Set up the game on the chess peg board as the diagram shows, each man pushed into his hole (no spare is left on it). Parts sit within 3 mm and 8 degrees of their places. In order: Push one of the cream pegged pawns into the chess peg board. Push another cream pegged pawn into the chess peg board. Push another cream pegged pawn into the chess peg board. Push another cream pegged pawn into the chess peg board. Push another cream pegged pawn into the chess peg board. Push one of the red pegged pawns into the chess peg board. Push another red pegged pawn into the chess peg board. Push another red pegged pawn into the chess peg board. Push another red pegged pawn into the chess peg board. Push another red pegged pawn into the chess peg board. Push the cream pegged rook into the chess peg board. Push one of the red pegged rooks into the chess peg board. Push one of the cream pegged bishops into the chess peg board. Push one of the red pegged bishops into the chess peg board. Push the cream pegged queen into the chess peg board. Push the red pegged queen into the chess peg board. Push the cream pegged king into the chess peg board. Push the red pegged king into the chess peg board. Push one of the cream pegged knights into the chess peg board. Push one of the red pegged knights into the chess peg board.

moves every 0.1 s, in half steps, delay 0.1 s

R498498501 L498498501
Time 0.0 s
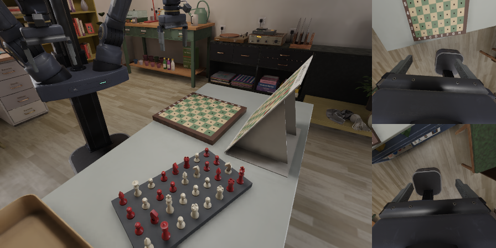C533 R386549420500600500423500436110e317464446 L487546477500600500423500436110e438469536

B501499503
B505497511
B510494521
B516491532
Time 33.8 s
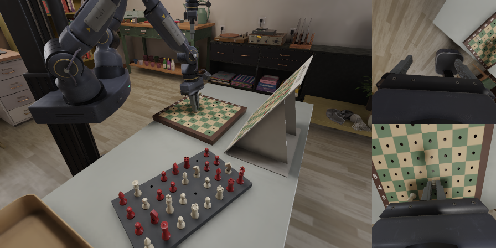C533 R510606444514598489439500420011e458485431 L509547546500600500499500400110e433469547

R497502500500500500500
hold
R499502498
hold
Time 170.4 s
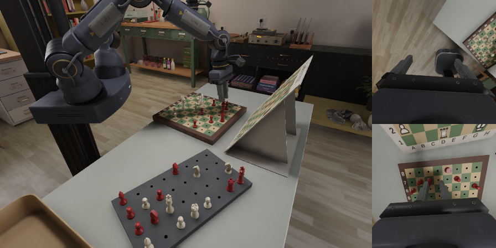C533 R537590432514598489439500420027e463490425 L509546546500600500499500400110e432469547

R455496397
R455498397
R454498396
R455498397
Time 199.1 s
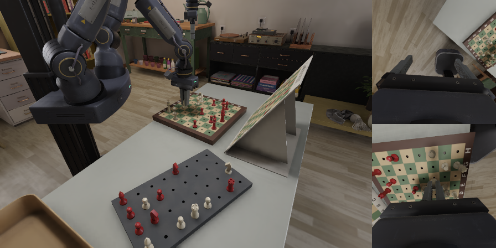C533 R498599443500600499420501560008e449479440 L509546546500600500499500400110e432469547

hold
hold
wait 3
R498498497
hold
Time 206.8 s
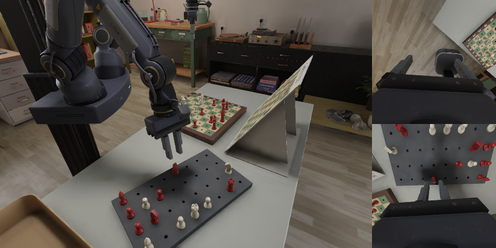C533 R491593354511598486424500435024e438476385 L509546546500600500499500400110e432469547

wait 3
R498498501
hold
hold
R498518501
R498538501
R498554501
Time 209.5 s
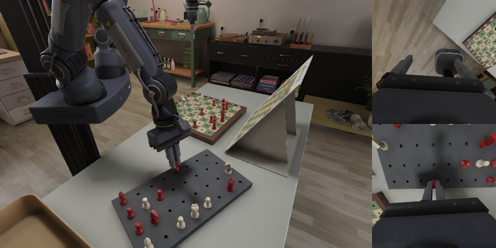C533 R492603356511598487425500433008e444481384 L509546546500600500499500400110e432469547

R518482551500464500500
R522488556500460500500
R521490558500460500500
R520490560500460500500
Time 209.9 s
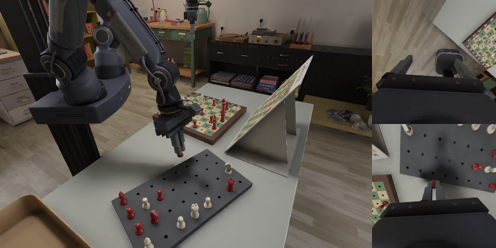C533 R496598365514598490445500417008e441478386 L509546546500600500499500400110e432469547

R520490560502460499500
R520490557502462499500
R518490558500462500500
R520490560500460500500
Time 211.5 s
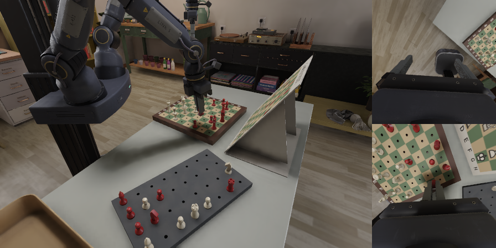C533 R515591417514599510559500420008e450483391 L509546546500600500499500400110e432469547

R515510550500464500500
R512524538500468500500
R506536523500478500500
R501534512502488499500
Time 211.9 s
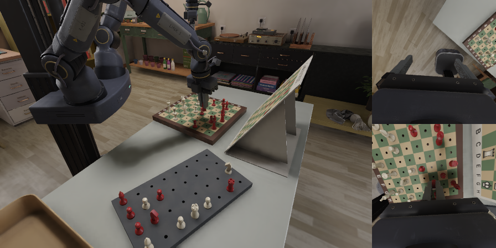C533 R518594426511599513576500435008e455487392 L509546546500600500499500400110e432469547

R498526504
R499514498
R499508498
hold
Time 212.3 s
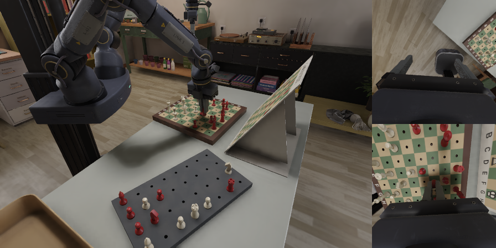C533 R518600428510598514580501440008e458491392 L509546546500600500499500400110e432469547

hold
hold
R499506498
R499514498
R499518498
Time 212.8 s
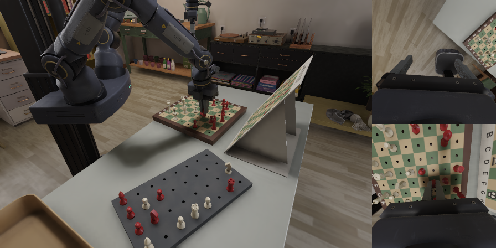C533 R518601428510598514580500440008e459492392 L509546546500600500499500400110e432469547

R497518500
R497518500
R498516501
R500520500
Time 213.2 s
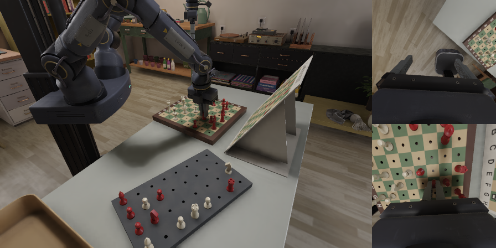C533 R518604427510598514580500440008e460494392 L509546546500600500499500400110e432469547

R498524501
hold
R498522501500500500500
hold
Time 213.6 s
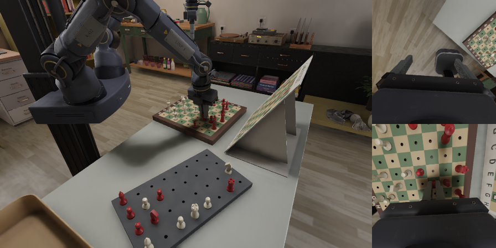C533 R518605427511598514580500440008e461494393 L508546546500600500499500400110e432469547

hold
R498512501
R497502500500500500516
hold
R497500500
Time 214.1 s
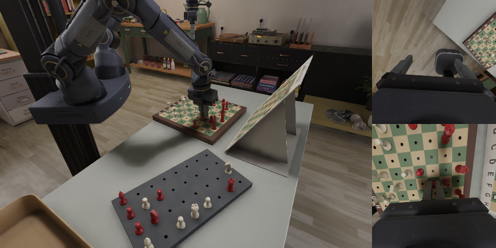C533 R518605427510598514580500440008e461494393 L509547546500600500499500400110e432469547

hold
R498498501
hold
R498496501
R497488500
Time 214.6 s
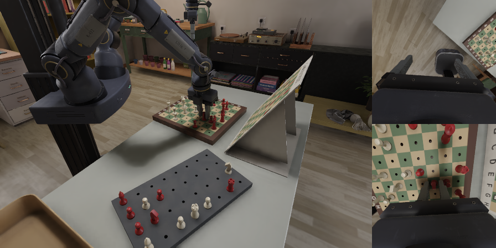C533 R518605428510598514580500440024e461494393 L509546546500600500499500400110e432469547

R497474500
R500454500
R497434500
R491420501
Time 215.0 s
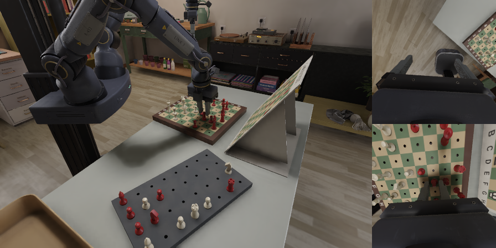C533 R518598428511598514580500440024e457489392 L509546546500600500499500400110e432469547

R481410504
R461418510
R440432515
R423444519
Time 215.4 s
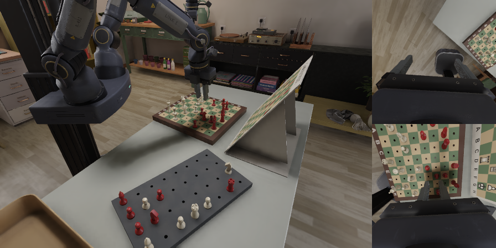C533 R514583428511598514580500439024e449481392 L509546546500600500499500400110e432469547

R416456520
R413466522
R411472523
R421480519
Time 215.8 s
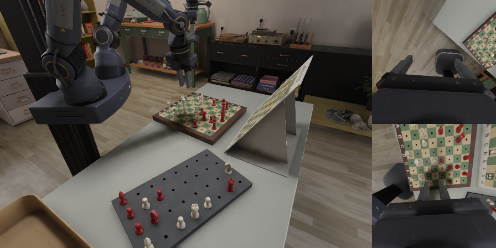C533 R497572433511598514580500439024e434471392 L509546546500600500499500400110e432469547

R433484515
R452490512
R470494506
R483498504
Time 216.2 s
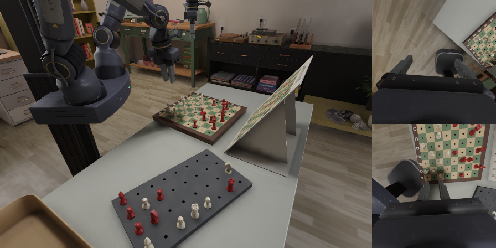C533 R483569437511598514580500439024e423466392 L509546546500600500499500400110e432469547

R491498501
hold
hold
hold
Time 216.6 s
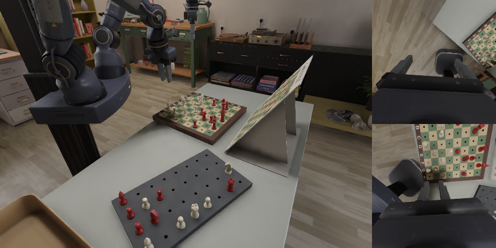C533 R481569437511598514580500440024e422466392 L509546546500600500499500400110e432469547

hold
hold
hold
hold
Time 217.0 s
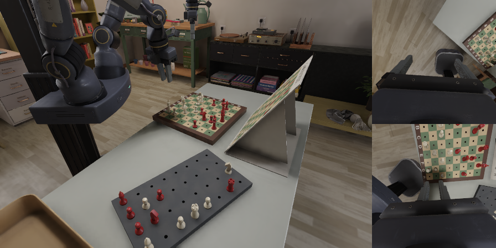C533 R481569437510598514580500440024e422466392 L509546546500600500499500400110e432469547

hold
hold
hold
hold
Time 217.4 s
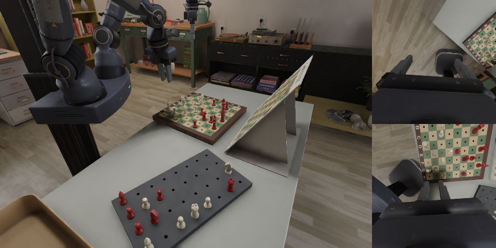C533 R481569437510598514580500440024e422466392 L509546546500600500499500400110e432469547

done
